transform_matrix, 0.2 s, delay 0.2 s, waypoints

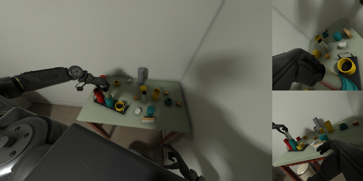R 196 -89 102, -17 92 -34, 98 18 0, 76, tips 13 -5 104, 20 84 105, 5 84 105, -8 34 56, -18 33 50. L 395 375 196, 7 -7 -99, -62 78 -10, 4, tips 13 -33 103, 20 -50 105, 5 -49 104, -8 -34 56, -17 -33 50. Base. Head 23 52. Camera 117 26 679, 57 24 -78, 39 -92 0
right matrix: -0.061 0.984 -0.167 0.196 0.338 0.178 0.924 -0.089 0.939 0.000 -0.343 0.102; gripper: 0.076; thumb: 0.013 -0.005 0.104; index: 0.020 0.084 0.105; middle: 0.005 0.084 0.105; ring: -0.008 0.034 0.056; little: -0.018 0.033 0.050
left matrix: -0.779 -0.623 0.072 0.395 -0.627 0.775 -0.072 0.375 -0.011 -0.101 -0.995 0.196; gripper: 0.004; thumb: 0.013 -0.033 0.103; index: 0.020 -0.050 0.105; middle: 0.005 -0.049 0.104; ring: -0.008 -0.034 0.056; little: -0.017 -0.033 0.050
base: 0.000 0.000 0.000
head: 0.400 0.900

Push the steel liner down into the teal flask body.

right matrix: -0.064 0.984 -0.166 0.196 0.339 0.178 0.924 -0.088 0.938 0.003 -0.345 0.103; thumb: 0.013 -0.006 0.104; little: -0.017 0.033 0.048
left matrix: -0.774 -0.632 0.042 0.393 -0.633 0.772 -0.053 0.379 0.001 -0.067 -0.998 0.151; gripper: 0.031; thumb: 0.013 -0.011 0.106; index: 0.021 -0.055 0.106; middle: 0.005 -0.056 0.108; ring: -0.008 -0.033 0.056
